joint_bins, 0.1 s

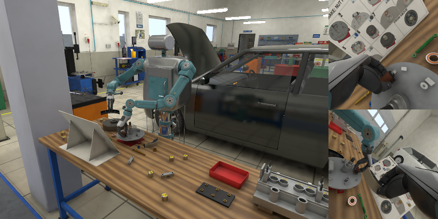R joints 17 58 -32 118 57 -34 -2, 450 -202 207, 27 24 -93, 70 62 36, 1, tips 15 39 125, 24 55 126, 5 55 126. L joints 42 -1 -52 68 10 -78 49, 504 -1 82, -21 0 -98, -98 0 21, 19, tips 16 -29 124, 24 -64 125, 6 -63 125. Torso joints 420. Base. Camera 1418 1070 715, -75 -58 -31, -61 79 1

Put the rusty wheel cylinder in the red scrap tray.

128 128 128 128 128 128 128 0 128 128 128 128 128 128 128 128 128 128 130 129 135 129 123 127 11 128 128 128 128 128 128 128 128 128 128 128 128 128
